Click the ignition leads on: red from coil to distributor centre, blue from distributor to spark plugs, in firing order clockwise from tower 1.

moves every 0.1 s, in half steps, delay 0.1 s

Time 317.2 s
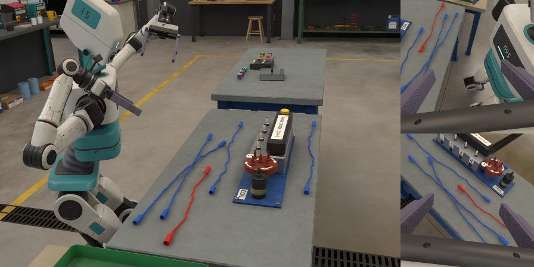C523 R435630616575563522535490407128e365646557 L447609724483567428403476500128e412608810

hold
B501500496
B503500486
B506500472
R500500498 B510500459
B513499448
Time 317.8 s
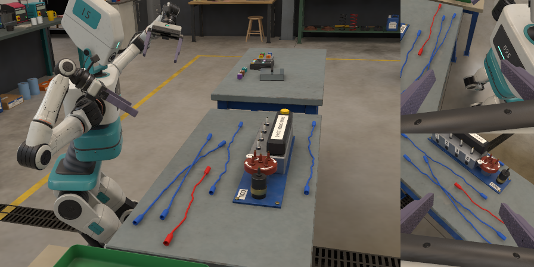C523 R432630613576563517530490405128e361646558 L451609719479567429403476506128e418608808

L502500499 B515499438
L501500496 B516499431
R498500500 B517499428
B517499427
B517499428
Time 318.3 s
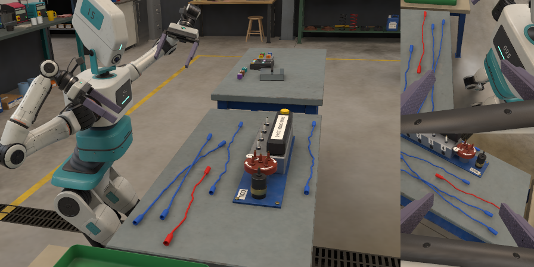C523 R420630599578563498505490401128e338646563 L464609698462567436408476530128e453608793

B516499431
B514499438
B512499448
B509499460
L500500502 B506500472
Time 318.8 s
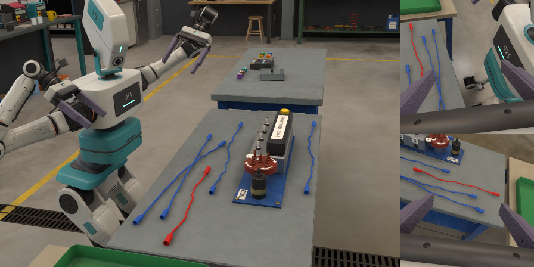C523 R405630589575563480482490402128e316646574 L471609675448567447417476550128e484608769

R502500500 B503500486
L501500504
L501500502
hold
hold
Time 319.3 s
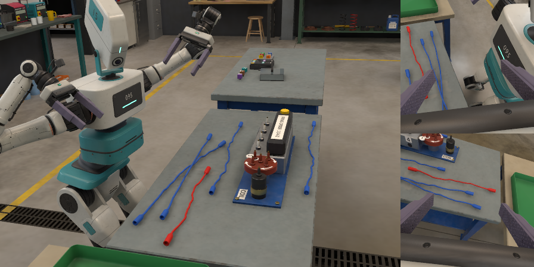C523 R403630588574563477478490403128e312646577 L472609672446567449419476553128e490608763

hold
B505500497
B518500492
B532500486
B537499483
B530499486
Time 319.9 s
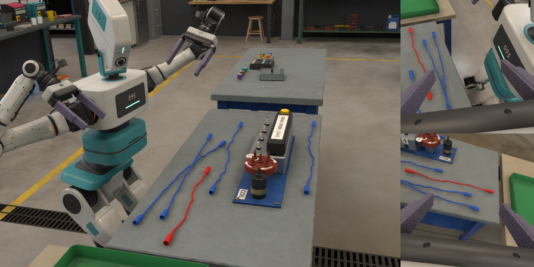C523 R407630585574563476476490403128e316646576 L478609667446567450420476555128e497608758

B514500493
hold
hold
hold
hold
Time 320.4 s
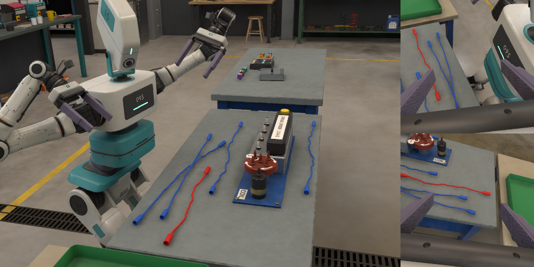C523 R411630581573563474474490404128e320645574 L484609661444567452422476557128e506608752

hold
hold
R504504491497498503460 L503504497502500499460
R512512478496496507460 L508512494505500497460
R520520460493490511460 L515520489510500494460
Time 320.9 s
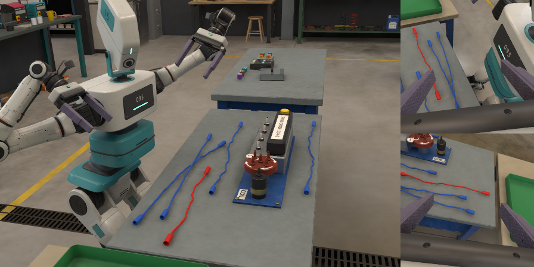C523 R412631580572564474475489404128e320645574 L485609661444568452421476557128e506608751

R529526443490486516500 L522528487515500491500
R536534431487484519460 L527534482519500490500
R540540422484482523460 L532540479521498489460
R542540416484480523469 L534542480522498487460
R542540414484478523500 L534540480522500485475
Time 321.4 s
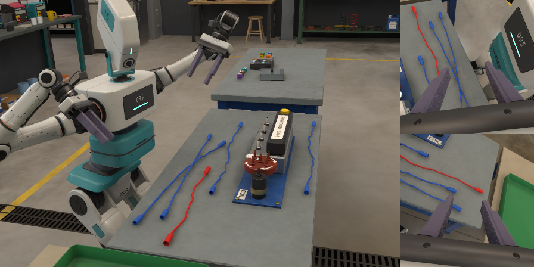C523 R421640562564573477493476403045e324643570 L492618656451579464419474552058e508605743

R542540414484478523500 L532540479522500487500
R542542416486478523500 L532542479520498486500
R542546422486478523500 L532544481520498485500
R542550430486478523500 L530546481522498485500
R541558442488478524500 L524554479525498484500e492486449
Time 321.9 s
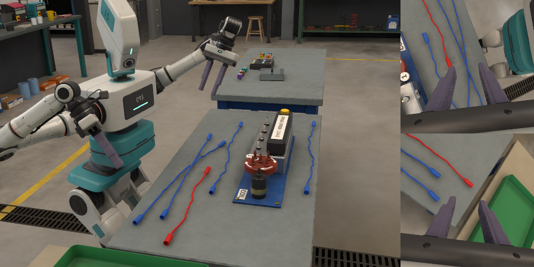C523 R432652540551584480520466408044e334637560 L500630651462591481415474547044e508602730

R541568459487480526500 L521562481527498482500
R540578473487480526500 L517566482528498480500
R539584483489480526500 L513570483528498480500
R540586489491480527500 L511572482530498481500
R539584491491480529500 L511572482530498481500e483496438
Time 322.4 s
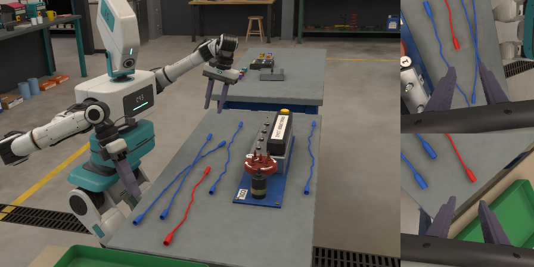C523 R443672531533592480546465418044e349637550 L505647646478597506411478539044e506601715

R535576490489480526500 L508572485528498480500e476490440
R533562492490480524500e567512482 L503568486526498480500e477498445
R531546491490478524500e566506484 L497566489523498481500
R529530491490476524500e563508489 L490564491521498483500
R526520494488474522500e558508492 L485562494518498484500
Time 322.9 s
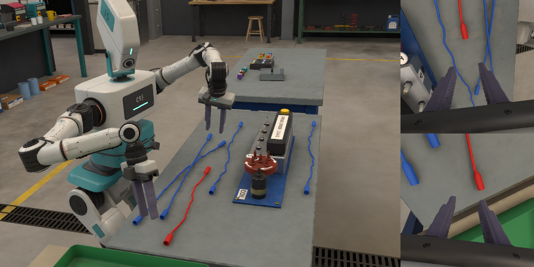C523 R452689529516596477567472431044e368640544 L506665642494596528407484533044e501602698

R524516494488474522500 L483560494518500486500
R524512494490474522500 L483560494520500486500
R524512494492474523500 L483560494520498485500
R525512492492474523500 L483560496518498484500
R524512494492476523500 L481558495518500486500
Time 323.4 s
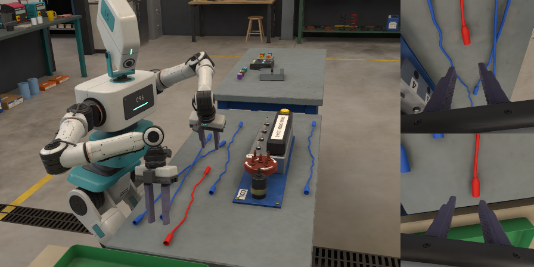C523 R459694527500595469588486455044e384642543 L501683640508587548404493529044e496608683

R522510495493478521500 L485552494516500485500
R518508494496480517500 L487544495514500487500
R513506497497486512500 L490532498510500492500
R509504498498492508500 L494520499505500495500
R504502499499496504500 L497508497
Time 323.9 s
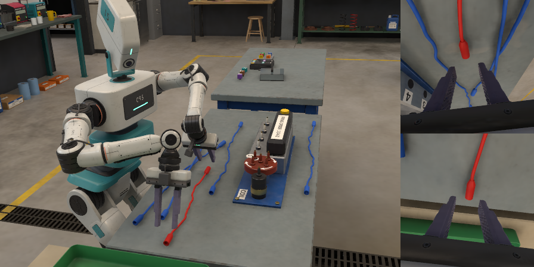C523 R464696526491593465596498471044e396642544 L498694639516579558404499528044e490618671

L499502498
L500500500500500500500
hold
R500502500 L500502500
R500512500 L500512500
R502526499 L502524500
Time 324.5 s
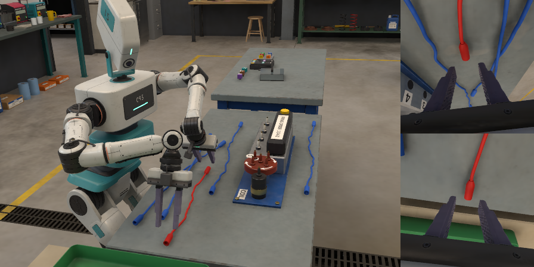C523 R465696526490593464596500473044e397642544 L497696639517579559404500528044e489619671

R502540499500502500500 L502536499
R502546499 L502544499e508538494
R502540500 L500540500e510540494
R502528500 L500528500500498500500e503524497
R502516500 L500516500
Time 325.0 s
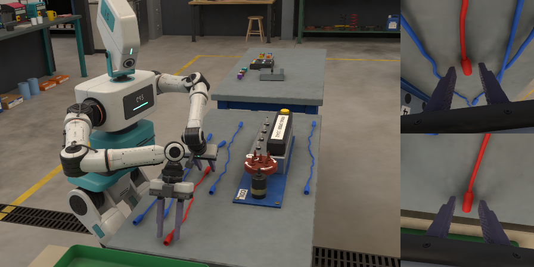C523 R465707526489593464596500471044e397646545 L498706639517579559404500528044e490626669

R500510500 L500510500
hold
hold
R500502500500500500460 L500502500500500500460
R500502500500500500460 L500504500500500500460
R500502500500500500460 L500504500500500500460
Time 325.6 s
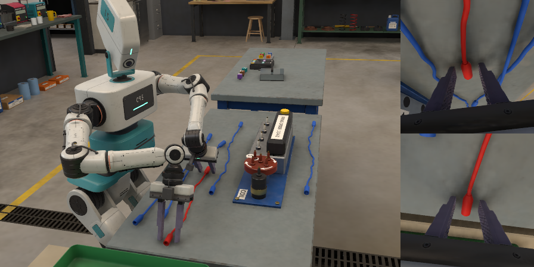C523 R465708526489593464596500472044e397647545 L498707639517579560404500527044e490628669

L500504500500500500460
R500502500500500500473 L502504500500502500480
hold
L502504500500500500500
hold
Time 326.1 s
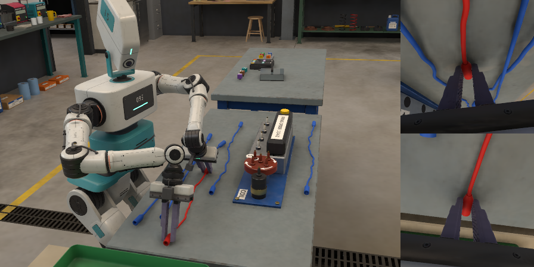C523 R465708526489593464596500472017e397647545 L498707639517578560404500528018e490628669

hold
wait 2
R500494500502500499500 L500494500496500499500
R500484500507500498500 L500484500494500500500
R503464503512500493500 L502466500487500501500
R505452505515500489500 L504452501481500501500
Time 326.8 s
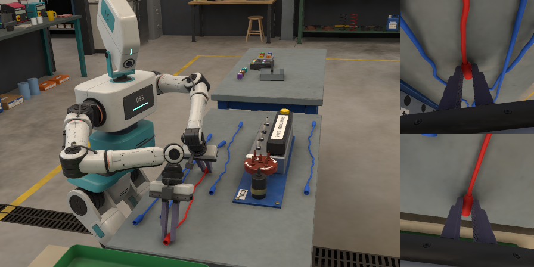C523 R465707526490594466596500472017e396646544 L498706639517580558404501528018e491626670

R510444509521502489500 L508444500475498502500
R517442513526504486500 L514444501472498503500
R525446517529504485500 L520448503468496504500
R530450520531504483500 L524452504466496506500
R533452525533504484500 L528454505466496506500
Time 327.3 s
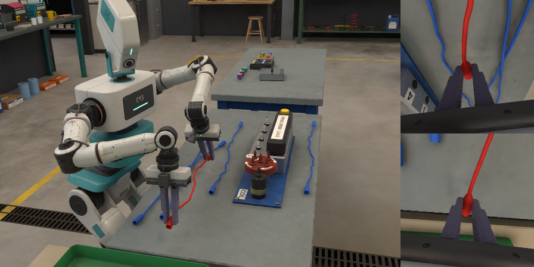C523 R469693528501599486595494469017e395642544 L501692639515592537404506526018e500611687

R533452525533504484500 L530454505466496506500
R531450522531504483500 L528454505464496505500
R533450523531504483500 L528454505464496505500
R535454523533506484500 L528456505466496506500
R533458525533506484500 L530460505466494506500
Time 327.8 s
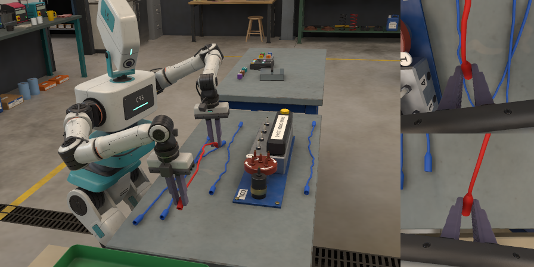C523 R478679535517597517592490463017e399639545 L508679641510599504402509520018e508605712

R534466527531508483500 L528468505466492506500
R536474530531512485500 L528474503466490506500e506514582
R537482532531514485500 L528482503466490506500e503518577
R539484535531514485500 L528486503466488506500
R539486535531516485500 L526488502467488506500
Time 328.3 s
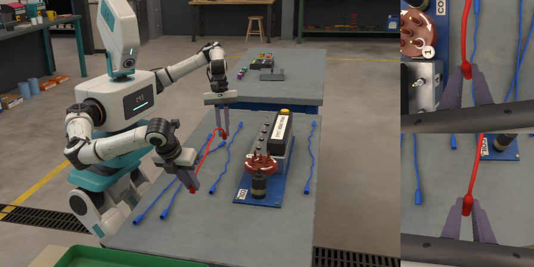C523 R487670543533585542587490451017e402640545 L516671642506596472401508509018e510608735

R538488536532516487500 L529486501467488506500
R536486536532514487500 L529486501467488508500
R538486536532514487500 L529486501467486508500
R544486540528518488500 L531486500471484509500
R547488543525520492500 L532486496475482508500
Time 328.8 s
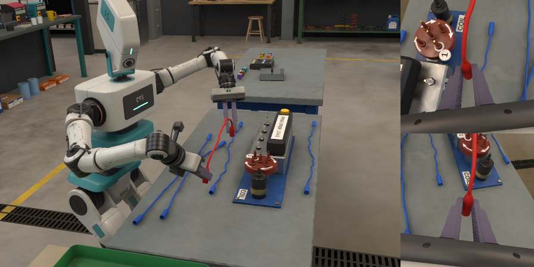C523 R498666552550565558578496438017e401647546 L524667642505583445400502495018e509618753

R552490548520526495500 L535490492480478507500
R557492552517530498500 L536492487484474506500
R559494554515530498500 L535494482486474507500
R559498552514528495500 L535496476486476505500
R560500550510522494500 L534498465489482501500
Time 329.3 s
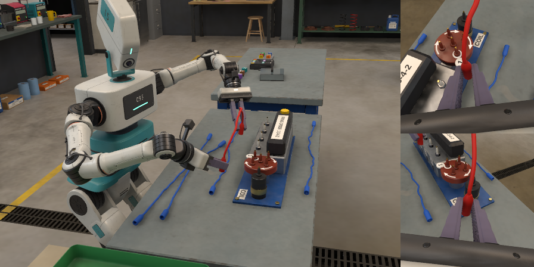C523 R513664566566552554561506421017e399653546 L533664639512572432404493475018e508622758

R561502546506516491500 L532498454492486498500e511488466
R562506540502510490500e531506510 L528502445493492494500e513486456
R561510536499504489500 L525502440494496490500
R562508534497502489500 L526506438495496488500
R560512534497504489500 L526506437495496488500
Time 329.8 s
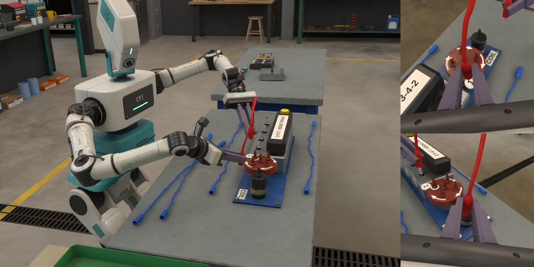C523 R529665578576544547550506414017e405656548 L542664626522567429407493465018e512620748

R554510530499504489500 L521504441496498491500
R545508526498502491500 L516502453496498491500
R532504519498502493500 L513500466
R519502513 L509502480499500496500
R509502506 L505500489499500498500
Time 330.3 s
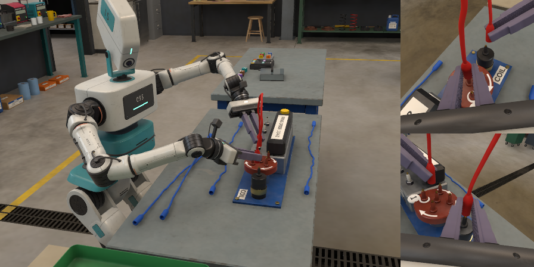C523 R543667585581538545548500413017e415659553 L547666612529562427407499463018e514620735

hold
hold
hold
R499506498 L500510502
R499512496500500498500 L500520502500500498500
R501518496 L500530500
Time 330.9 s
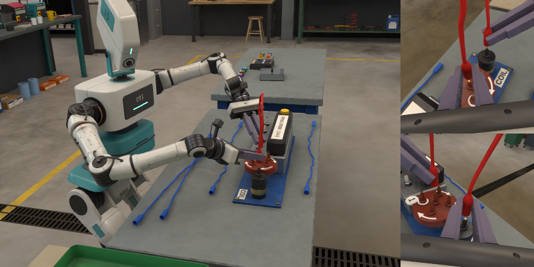C523 R544668586581538545548500412017e416659553 L548666611529561427407500463018e514620734

R500522498 L502534500
R500524500 L502532500
R500526500498500500500 L500530500e501506496
R500534500 L500534500502500500500
R500542500497500503500 L500540498504500501500
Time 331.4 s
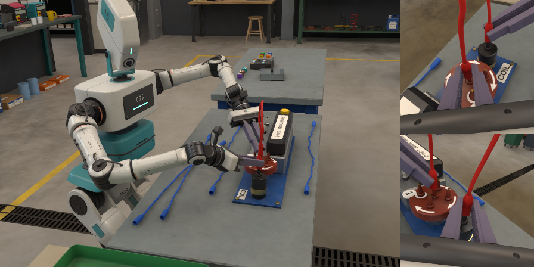C523 R544674585582537544548499412017e415663554 L548675611530561427407501463018e515623734

R502550500496500509500 L500552498507500504500
R502560499495500513500 L500562498511500505500
R502570500494500515500 L500572498513500505500
R502568500494498515500 L501570496515500508500
R502572500
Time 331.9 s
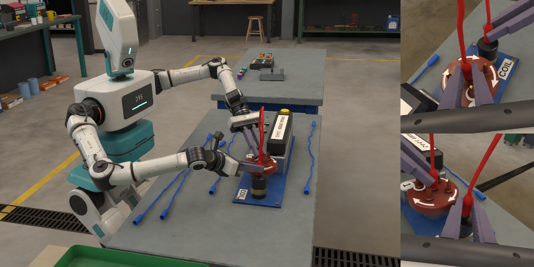C523 R544679586581539543548498412017e415664555 L548680611530562427407502462018e516626732

L500572498
hold
R502568500 L500568498
R502548500497498512500 L500550498511500505500
R500526498499498506500 L500528500505500503500
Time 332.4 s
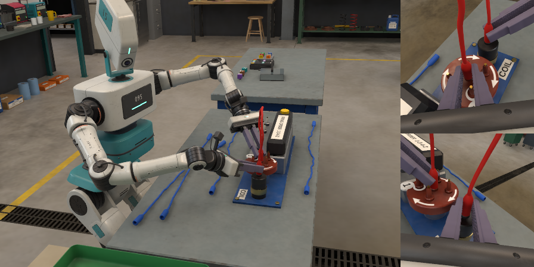C523 R544679586582538544548498412017e416665555 L548680611530562427407501462018e516626732

R500508498501498502500 L500510500503500503500e499494504
R499494498502500500500 L500496502501500502500e498486501
R499490498 L498492501500500500500
hold
hold
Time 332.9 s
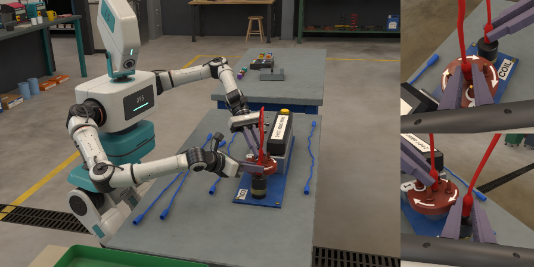C523 R544679586581538545548500412017e415665555 L548680611530562427407500462018e515625733

R499490498499500498510 L498492501500502500510
R499490498499500496508 L498492501500502500508
hold
L500496502
hold
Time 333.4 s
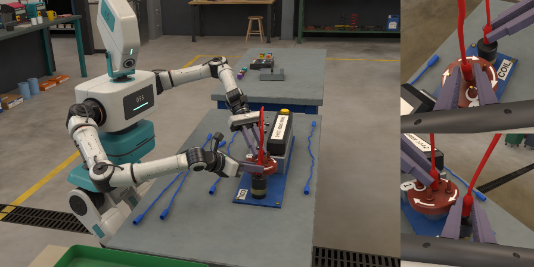C523 R544678586582537545548499412027e415665555 L548679611529562427407500463026e515625733

hold
L500502500
R492500498 L497496505
R485494492 L494490515
R471488484500500502500 L489480526
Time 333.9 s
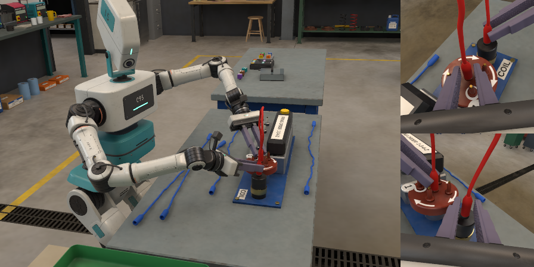C523 R543677585582537545548499412025e414665554 L548678611529562427407500463026e515624734

R458486479 L483474541
R442482469498500501500 L475472558502500499500
R429482461495500503500 L469474573506500500500
R422484458490498506500 L466478584508502500500
R422490460488498507500 L466486593511502499500e469490581
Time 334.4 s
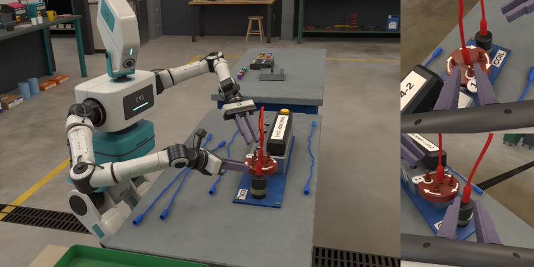C523 R528673577581540543548497412025e401662549 L541671627530563429407502463026e512622747

R431498470483498508500 L470496595515504500500
R445504482481496512519 L478504595519504499519
R466512497476496514500 L489516592523506500500
R481518510471496517500 L498522588525508500500
R489522518468494519500 L503524587527508499500
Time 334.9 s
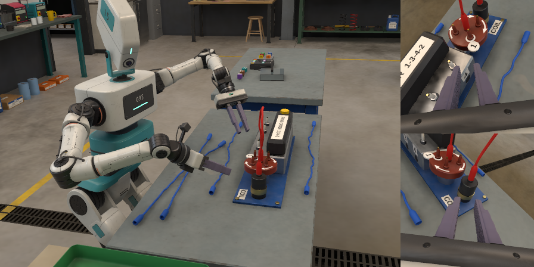C523 R513673572575555536551486415038e389655545 L536672652528573438406509468030e504622767

R490522522468494519500 L505524588529508499500
R492524523468494519500 L507524588529508499500e479500526
R493522521470494521500 L509522587529508499500
R493522521470492521500 L507522586529508501500
R492522523470492521500 L507522588529508501500
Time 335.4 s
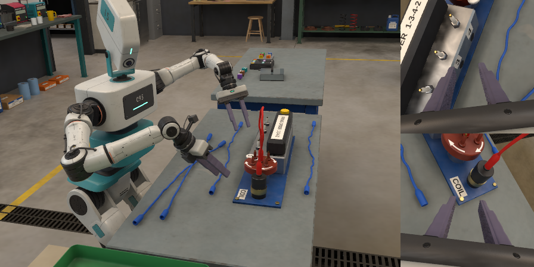C523 R511679578561576520560472425044e398649545 L537678676525586456404517479045e497624776

R490522522470492521500 L507518588529508501500
R491520520470490521500 L507514586529508501500
R491520520471490524500 L507512586529510501500
R491520520473490524500 L507514588528510503500
R490518522473490524500 L507514588528508503500
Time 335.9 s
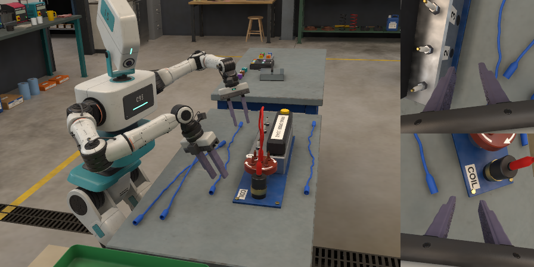C523 R508685584543590502572467440044e413644549 L539682700521595478402520493045e493627782

R491518520473490524500e559470529 L507512586528510503500
R490518522473490524500e561472538 L507514586528510503500
R490518522475490525500 L505516588528510505500
R490516522475490527500 L507520588528510505500
R491516520475488527500 L505524588526510504500
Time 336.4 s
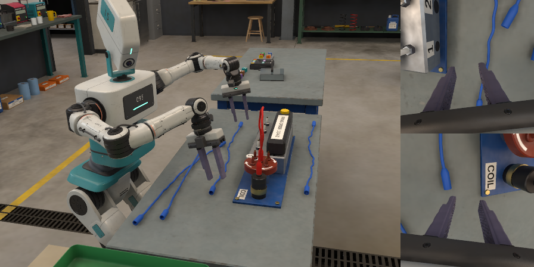C523 R506690589522596482585472455044e428638558 L541686724517599501402517507045e489631786

R491516520477488527500 L505526588525508506500
R490516522479490528500e548468553 L505526588527508507500
R490514522479490528500e547456559 L507526586527510507500
R491512520479490528500e547456568 L507526586527510507500
R491512520481492526500e539466566 L505524578523508506500
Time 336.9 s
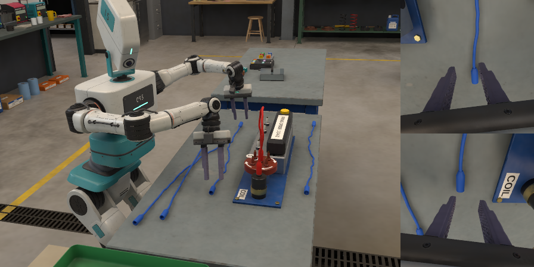C523 R503694595502593464594486468044e443631573 L542692746512597521402509518045e486635789

R494510517484492521500e531476557 L504520565519508507500
R495506511490494516500e519486540 L503512546515506506500
R496504507494496509500e515492529 L501508529510504502500
R499502504497498503500e507494514 L501504513
R500500502500500502500
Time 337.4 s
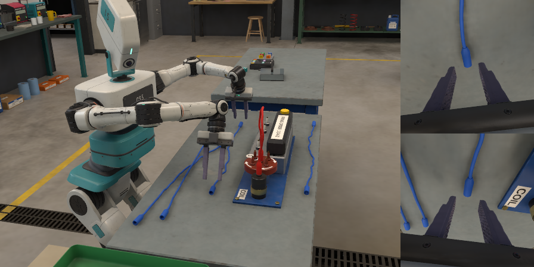C523 R501696599488586451597500475044e450625586 L543697762509593536403500525045e484637791

hold
hold
R500512500e500496502 L500510498
R500526500e500492506 L500522498500498500500
R502538500 L500534498
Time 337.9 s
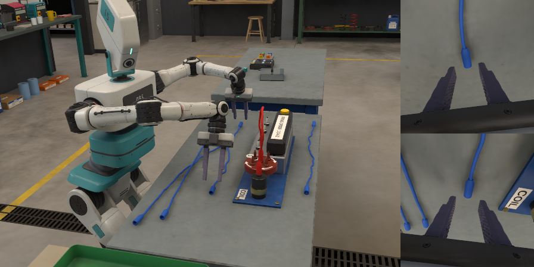C523 R501698599487586451597500475044e451624587 L543699761509593536403500525045e484637791

R502544500 L500540500
R500540500 L500538500
R500528500 L500528498
R500516500 L498516500
R500510500 L500510500
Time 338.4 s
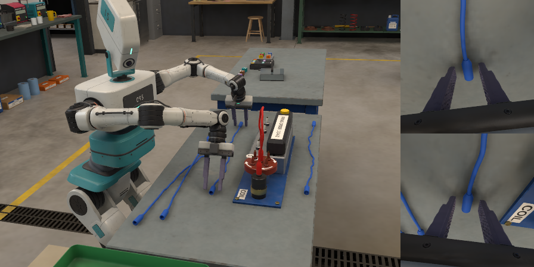C523 R501707599487586451597500475044e452628588 L543707761509593536403500524045e484638790

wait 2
R500502500500500500460 L500502500500500500460
R500502500500500500460 L500502500500500500460
R500502500500500500460 L500502500500500500460
hold
L500502500500500500460
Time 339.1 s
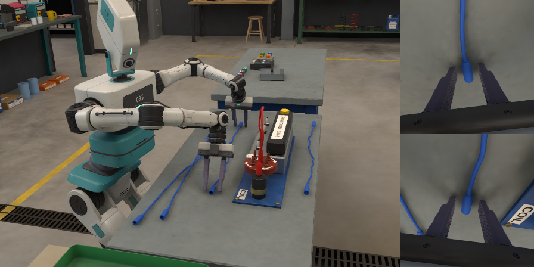C523 R501708599487586451597500475034e452628588 L543708761509593536403500524032e484638790

R500502500500500500477 L502502500500500500479
hold
hold
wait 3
R502494500503500497500 L502494500498500500500
R502484500506500493500 L502482499494500500500
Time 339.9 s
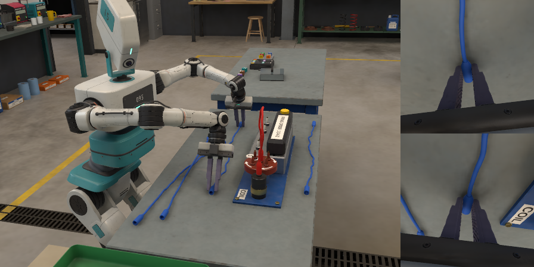C523 R501708599488586451597500475017e452628588 L543708761509593536403500524018e484638790

R500466500509502490500 L499466498487500501500
R500452500514502485500 L499454496483500502500
R500446500518504480500 L501448490477500502500
R501446496520506476500 L500446484474498504500
R503452495522508477500 L501450480472498503500
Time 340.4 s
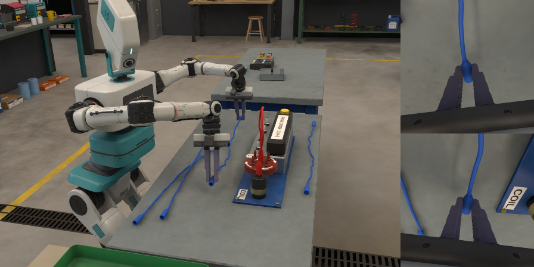C523 R502697599500593462595489472017e446622579 L543697759507598521403502524018e481639793

R504458493523508475500 L502456476470498503500
R504460493525510475500 L502460474470498505500
R504460493525510475500 L501458473470498505500
R504460493525510475500 L501458471470498505500
R504460493525510475500 L503460472468498504500
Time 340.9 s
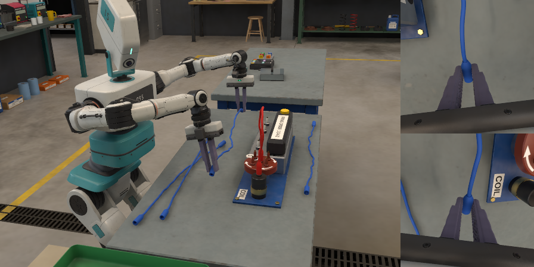C523 R503685597520596483588474460017e431618564 L543685753503600493402505521018e479639794

R504458493527510476500 L503458472468498504500
R504460491527510476500 L501460473470498505500
R504464491524512477500 L501462471472498505500
R506468493524514479500 L503466470472496505500
R508474494521518481500 L506474468472494505500
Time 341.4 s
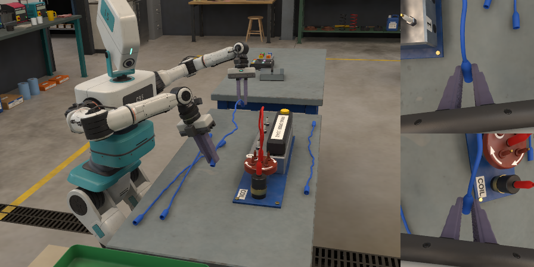C523 R504674595541591502576467444017e415620553 L544674745499594465402506518018e479638794

R510480494519522482500 L504482466472494505500
R512486495517524482500 L505488464474492504500
R512490495517526482500e472506489 L507490465474492504500
R511490497517528482500 L507490463474492504500
R513490497519526482500 L507490463476492504500
